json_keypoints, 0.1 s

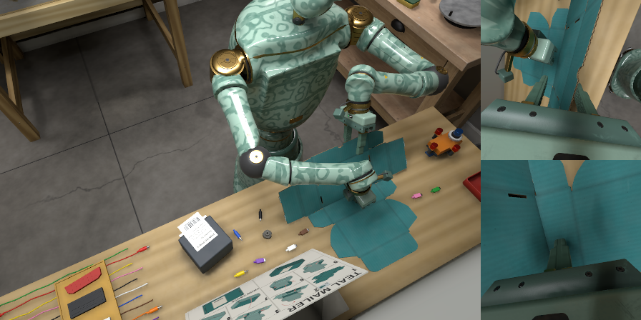R 534 4 17, 0 27 -96, 100 -1 0, 0. L 419 28 157, 44 -17 -88, -89 1 -45, 51. Base. Camera 814 -539 1027, -49 22 -84, 44 90 -2
{"right": {"points": [533.3, -28.9, 132.5, 523.7, 3.7, 17.0, 543.7, 3.5, 17.0]}, "left": {"points": [366.3, 47.9, 262.6, 387.9, 27.8, 141.0, 450.9, 27.3, 172.8]}, "base": [0.0, 0.0, 0.000]}

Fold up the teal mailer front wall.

{"right": {"points": [534.5, -28.5, 117.1, 523.9, 3.6, 1.5, 543.9, 3.5, 1.4]}, "left": {"points": [380.8, 50.8, 269.9, 401.3, 28.6, 148.6, 464.2, 28.5, 179.5]}, "base": [-0.1, 0.1, 0.000]}
